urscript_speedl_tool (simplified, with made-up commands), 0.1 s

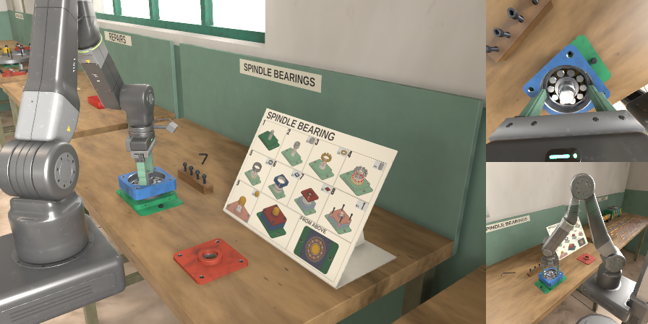R -284 503 1190, 0 100 1, 0 1 -100, 83. Base. Camera 576, -1 37 93, 100 2 0

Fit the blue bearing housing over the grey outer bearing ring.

speedl(in_tool([0.001, 0.000, 0.023, 0.00, 0.00, 0.00]), a=5)
rq_move(0)
set_base([0.000, 0.000, 0.00])
